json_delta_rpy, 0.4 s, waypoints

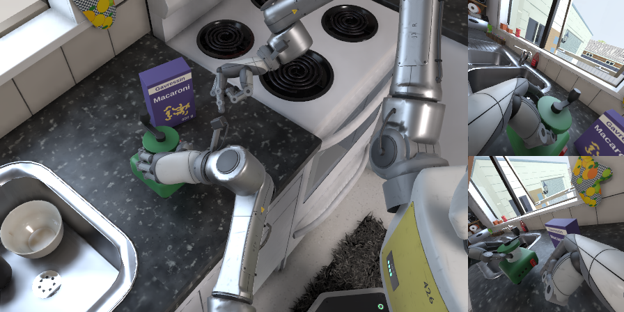R 423 -478 1031, 37 75 -54, 90 -44 0, 0, tips 23 48 87, 19 52 134, 7 47 80, -11 43 71. L 563 -358 1051, 22 -78 -58, -96 -27 1, 54, tips 13 -17 134, 25 -89 135, 7 -85 135, -11 -81 131. Camera 457 252 1882, -5 -57 -82, -100 9 -1

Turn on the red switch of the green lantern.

{"right": {"position": {"x": -23.5, "y": -75.5, "z": 47.6}, "rotation": {"roll": -0.1, "pitch": -0.1, "yaw": 0.0}, "thumb": {"thumb_x": 0.1, "thumb_y": 0.1, "thumb_z": 0.1}, "index": {"index_x": -0.8, "index_y": 1.3, "index_z": 0.6}, "middle": {"middle_x": 0.1, "middle_y": 0.2, "middle_z": 0.1}, "ring": {"ring_x": 0.0, "ring_y": 0.0, "ring_z": -0.1}}, "left": {"position": {"x": 89.1, "y": -42.6, "z": -8.5}, "rotation": {"roll": -0.6, "pitch": -0.5, "yaw": 1.6}, "grip": 0.39, "thumb": {"thumb_x": 0.0, "thumb_y": -34.0, "thumb_z": -9.0}, "index": {"index_x": -0.5, "index_y": 14.9, "index_z": -1.4}, "middle": {"middle_x": -0.1, "middle_y": 12.7, "middle_z": -2.2}, "ring": {"ring_x": 0.0, "ring_y": 0.6, "ring_z": 0.1}}}
